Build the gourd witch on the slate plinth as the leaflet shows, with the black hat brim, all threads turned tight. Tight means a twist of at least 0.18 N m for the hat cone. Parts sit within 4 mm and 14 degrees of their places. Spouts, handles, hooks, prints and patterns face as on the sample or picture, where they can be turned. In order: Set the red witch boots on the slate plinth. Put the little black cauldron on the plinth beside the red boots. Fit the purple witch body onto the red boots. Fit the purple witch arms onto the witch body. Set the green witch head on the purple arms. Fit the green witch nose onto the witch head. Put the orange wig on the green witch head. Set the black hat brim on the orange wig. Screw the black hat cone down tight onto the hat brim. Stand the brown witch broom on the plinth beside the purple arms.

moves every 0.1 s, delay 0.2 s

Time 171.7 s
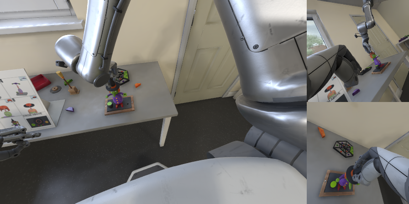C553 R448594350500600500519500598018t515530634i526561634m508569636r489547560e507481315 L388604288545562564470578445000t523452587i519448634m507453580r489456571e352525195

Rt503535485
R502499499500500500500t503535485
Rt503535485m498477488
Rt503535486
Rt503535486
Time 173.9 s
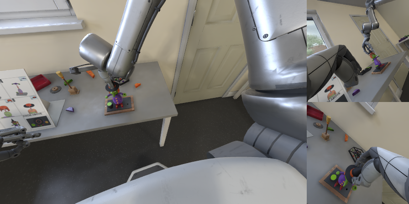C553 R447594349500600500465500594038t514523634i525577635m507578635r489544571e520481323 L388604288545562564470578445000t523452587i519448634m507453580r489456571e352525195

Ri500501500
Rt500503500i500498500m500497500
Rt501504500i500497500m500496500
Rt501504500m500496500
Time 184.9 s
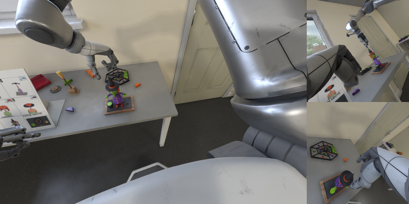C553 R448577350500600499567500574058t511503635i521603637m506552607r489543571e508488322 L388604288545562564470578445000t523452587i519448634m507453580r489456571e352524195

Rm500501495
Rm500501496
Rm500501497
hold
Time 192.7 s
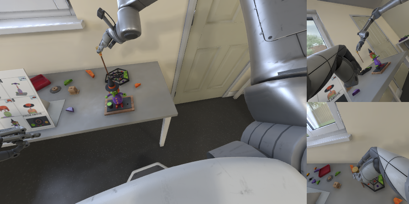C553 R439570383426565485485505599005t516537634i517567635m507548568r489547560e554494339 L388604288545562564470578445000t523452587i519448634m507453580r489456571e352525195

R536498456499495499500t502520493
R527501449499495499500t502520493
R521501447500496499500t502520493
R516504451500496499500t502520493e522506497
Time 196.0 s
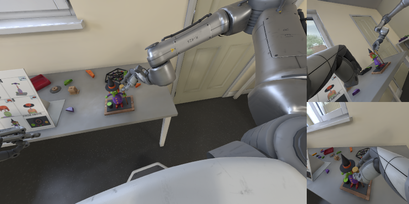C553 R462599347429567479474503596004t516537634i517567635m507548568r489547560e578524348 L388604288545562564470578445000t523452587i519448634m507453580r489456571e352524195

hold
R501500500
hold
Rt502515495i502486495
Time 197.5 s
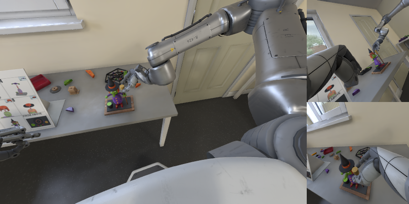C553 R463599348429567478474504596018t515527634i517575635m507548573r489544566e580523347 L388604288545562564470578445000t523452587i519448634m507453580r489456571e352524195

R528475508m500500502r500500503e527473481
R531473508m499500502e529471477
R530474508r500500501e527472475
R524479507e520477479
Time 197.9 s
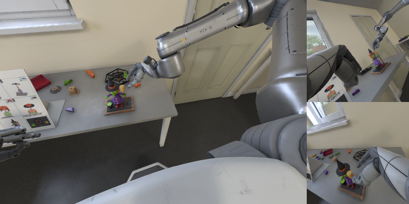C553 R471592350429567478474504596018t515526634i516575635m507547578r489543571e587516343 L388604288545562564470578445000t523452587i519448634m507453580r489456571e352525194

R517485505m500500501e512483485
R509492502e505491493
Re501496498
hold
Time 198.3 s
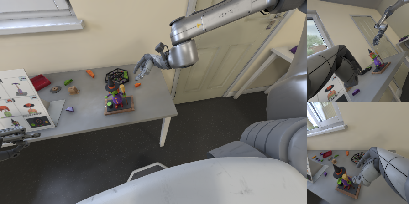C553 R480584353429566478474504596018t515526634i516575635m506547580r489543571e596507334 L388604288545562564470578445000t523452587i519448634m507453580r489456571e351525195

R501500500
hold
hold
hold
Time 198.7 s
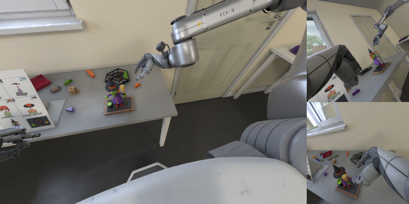C553 R480584353429567478474504596018t515526634i516575635m507547580r489543571e596506333 L388604288545562564470578445000t523452587i519448634m507453580r489456571e352525194

R501500500
hold
hold
hold
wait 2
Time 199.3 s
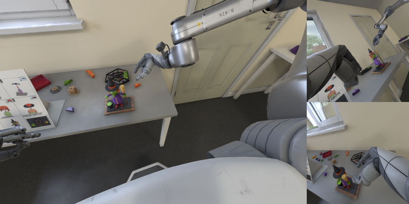C553 R480584354429567478474504596018t515526634i516575635m507547580r489543571e596506334 L388604288545562564470578445000t523452587i519448634m507453580r489456571e352525194

hold
hold
hold
hold
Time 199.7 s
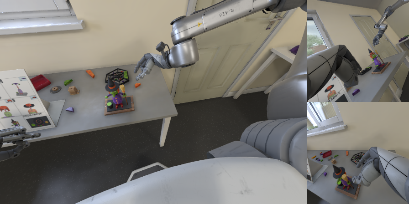C553 R480584354429567478474504596018t515526634i516575635m507547580r489543571e596506334 L388604288545562564470578445000t523452587i519448634m507453580r489456571e352525194

hold
hold
hold
hold
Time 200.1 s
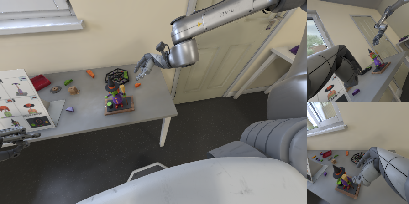C553 R480584354429567478474504596018t515526634i516575635m507547580r489543571e596506334 L388604288545562564470578445000t523452587i519448634m507453580r489456571e352525194

done
